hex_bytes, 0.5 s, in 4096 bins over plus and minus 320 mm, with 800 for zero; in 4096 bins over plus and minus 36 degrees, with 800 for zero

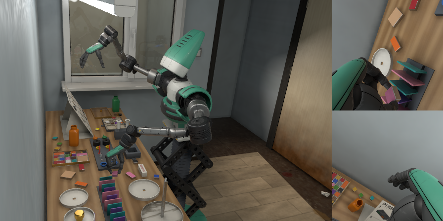R -388 411 1670, 0 100 0, -95 0 -32, 96, tips 15 -12 123, 21 106 124, 4 106 125, -13 107 122, -28 104 102. L -179 811 1218, 11 93 -34, 99 -14 -4, 13, tips 15 -26 124, 15 -64 126, 6 -45 62, -10 -43 56, -22 -41 51. Base. Camera 933, 3 36 93, 100 -9 0

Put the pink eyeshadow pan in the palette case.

80080080080080080000080080080080080080080080080080080080080080080090D83A7997F281D875FFF800800800800800800800800800800800800800800800800800800
